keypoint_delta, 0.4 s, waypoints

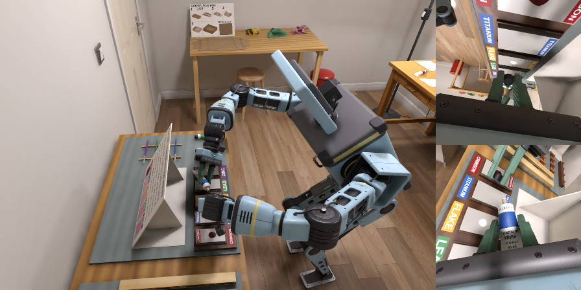R -63 838 813, -19 65 -74, -69 -62 -37, 33. L -22 856 715, -1 72 69, -100 -2 0, 17. Base. Camera 972, -1 63 78, 100 1 0

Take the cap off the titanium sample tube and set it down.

R528506465441503521486495504 L522496492514533459494548426 B500501500
